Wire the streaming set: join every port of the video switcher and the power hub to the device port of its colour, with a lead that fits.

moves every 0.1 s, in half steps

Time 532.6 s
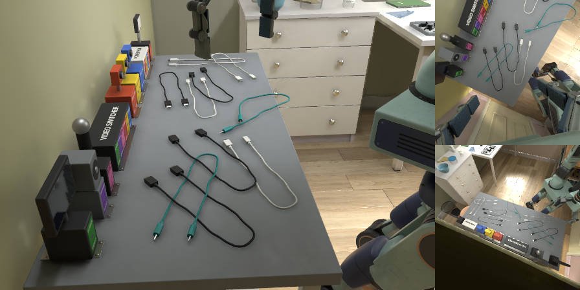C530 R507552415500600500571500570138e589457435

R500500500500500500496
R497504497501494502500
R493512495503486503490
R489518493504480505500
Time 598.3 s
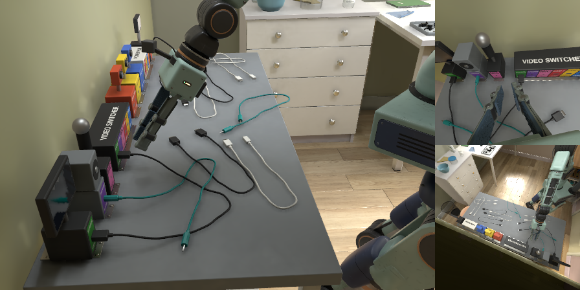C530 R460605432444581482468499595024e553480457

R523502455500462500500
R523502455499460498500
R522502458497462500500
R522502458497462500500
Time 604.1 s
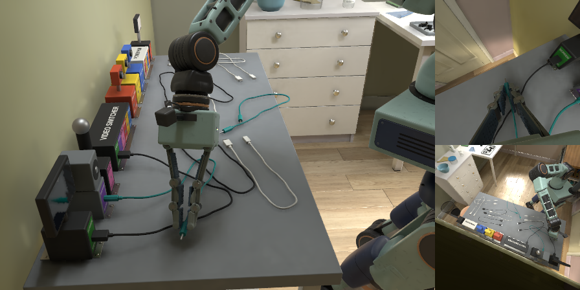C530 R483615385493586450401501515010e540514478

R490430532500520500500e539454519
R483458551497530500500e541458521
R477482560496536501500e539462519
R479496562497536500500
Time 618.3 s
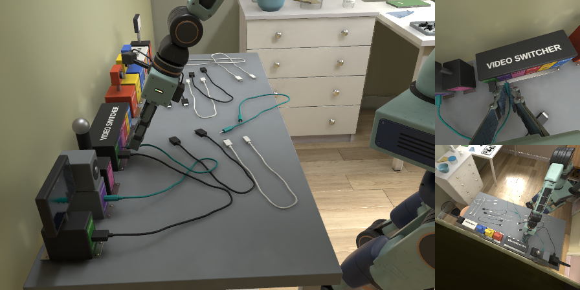C530 R451616451455589497495500600010e543490456

R482498500
hold
hold
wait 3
R477498498
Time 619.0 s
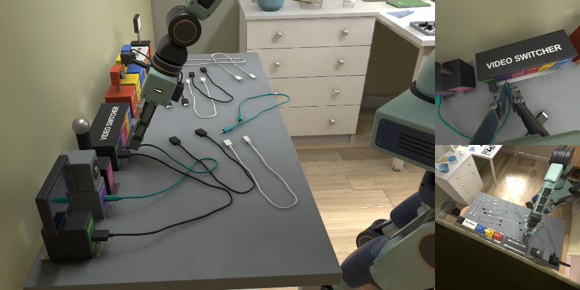C530 R451616451456590497495500600010e543491456

R473498499
hold
hold
R473500499
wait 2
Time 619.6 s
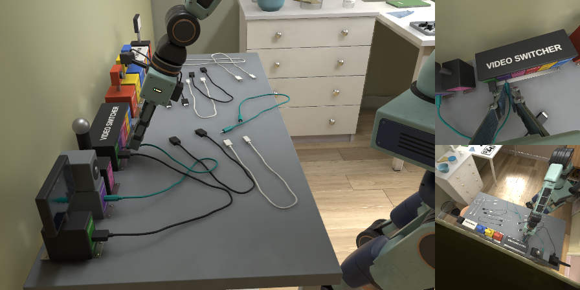C530 R451616451456590497495500600010e542491456

R483498498
R496498498
R507498499
R518498500
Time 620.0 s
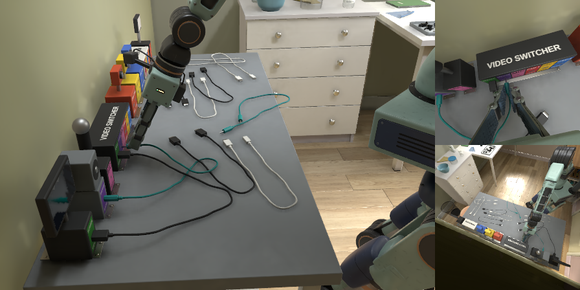C530 R451616451454589497495500600010e543489456

R520500502
R511500501
hold
hold
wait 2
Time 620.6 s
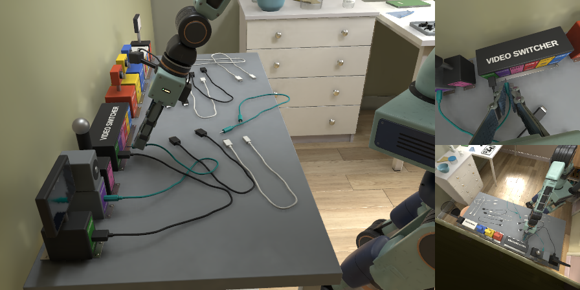C530 R454616451454589497495500600010e545488455

hold
R494500499499502506500
R489500499501502510500
R487498497499502508500
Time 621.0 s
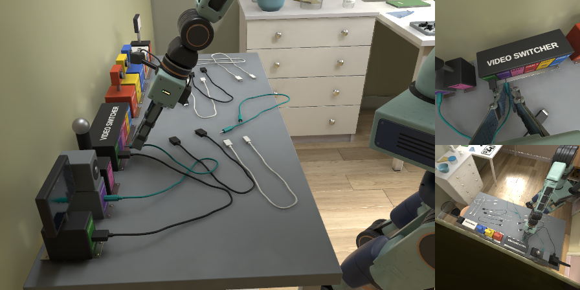C530 R452616451450586498496500600010e544488454

R489498499
R493500498
R497502497
R497500500
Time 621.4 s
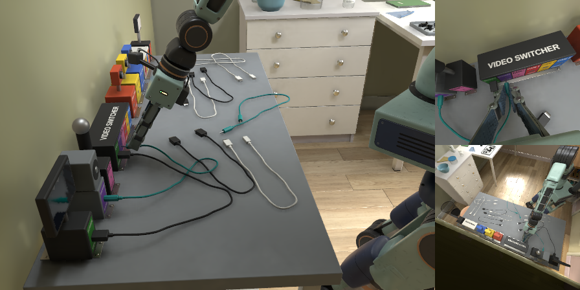C530 R451616450449586497496501600010e543488453

hold
R498500504
hold
hold
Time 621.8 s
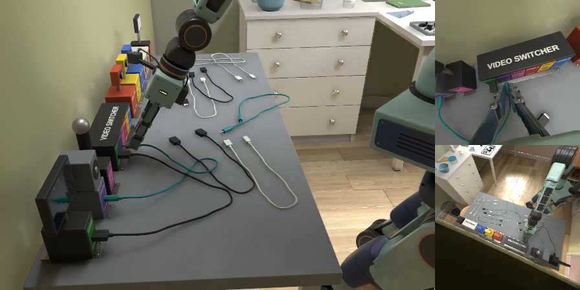C530 R451616451449586497496501600010e543489454

R497500500
R494500499
R492500499
R490500501
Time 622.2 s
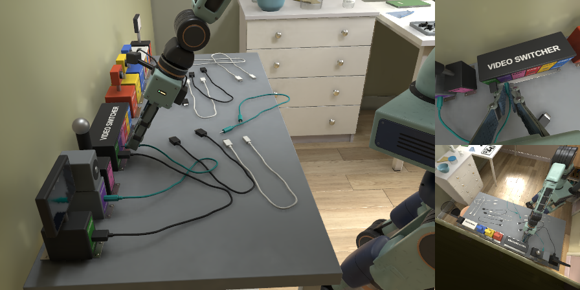C530 R450616450450586497496501600010e543489454

R487500500
hold
hold
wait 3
R484500500
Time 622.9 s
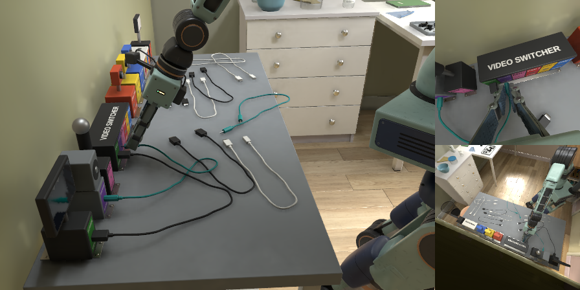C530 R450616450450587497496501600010e543489454

R482500500
hold
hold
R487500500
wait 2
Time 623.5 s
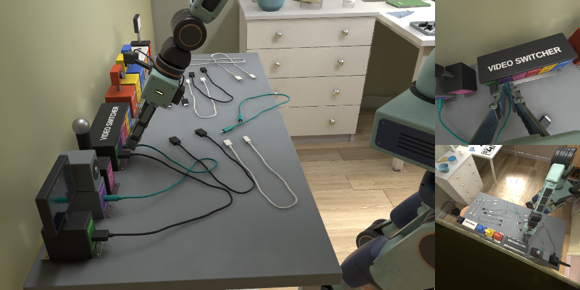C530 R449616450450587497496501600010e542490454

R482500500
R479500499
hold
R479500499
hold
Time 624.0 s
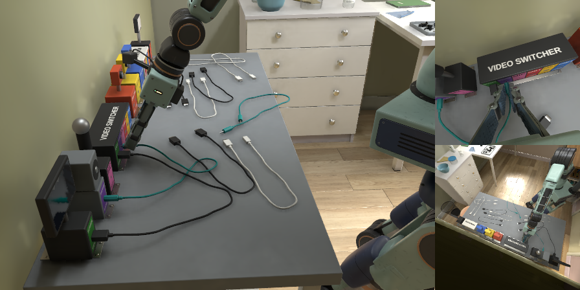C530 R449616450451587497496501600010e542490454

hold
hold
R476500499
R472500500
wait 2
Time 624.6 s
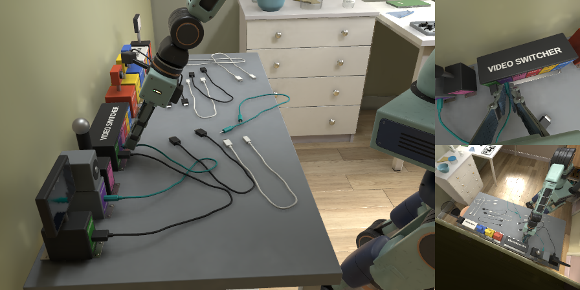C530 R449616450452588497496501600010e542491455

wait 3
R467502498
R463502499
R463500499
R465498498
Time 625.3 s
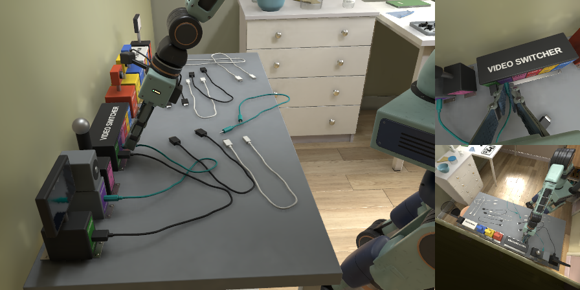C530 R449616450452588497496501600010e542491455

hold
hold
R466500500
hold
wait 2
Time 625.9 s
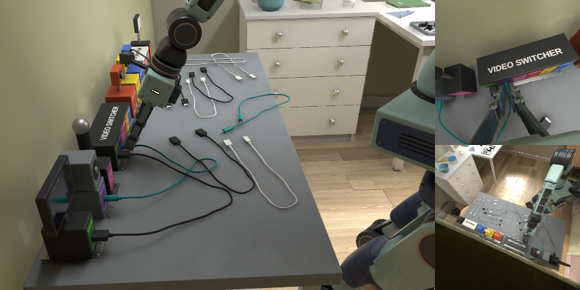C530 R448616450452588497496501600010e542491455

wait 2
R470498499
hold
R473498499
R487498500
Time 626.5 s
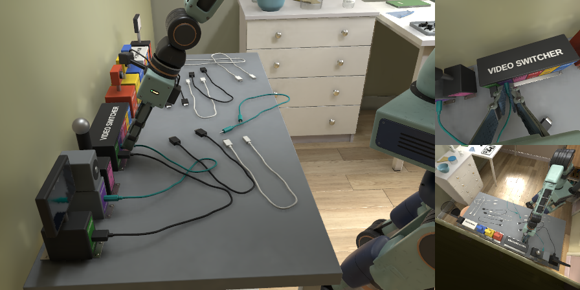C530 R448616450452587497496501600010e541491455

R500498500
R503498500
R504498499
hold
hold
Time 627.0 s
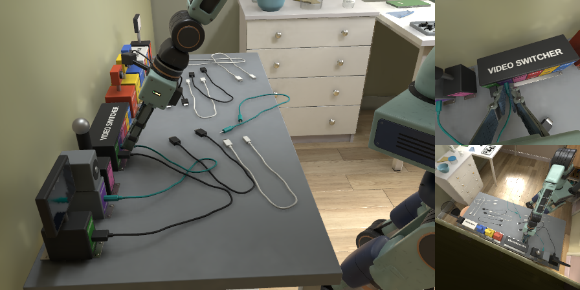C530 R448616450449586498496501600010e542490454

hold
R503496500500500500510
R501496502500500500507
R500498500
hold
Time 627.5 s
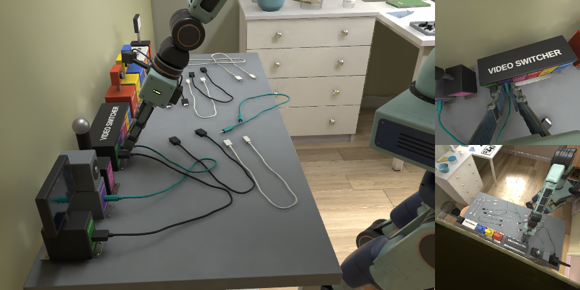C530 R448616450449586498496500600017e542490454

hold
hold
hold
hold
R508486501
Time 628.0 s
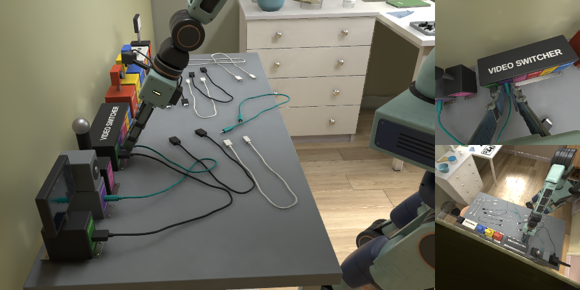C530 R448616450449586498496501600017e542490454

R517470502500502500500
R529452504501508502500
R538448505501514502503
R534462506500524500500
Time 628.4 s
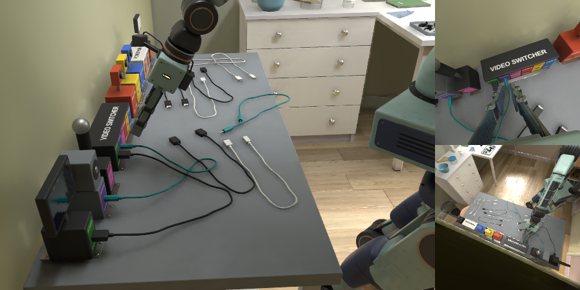C530 R455606451448586502504500600019e549481450

R526482509500534500504
R519496507501538502500
R515500508503538503500
R515502511503538503500
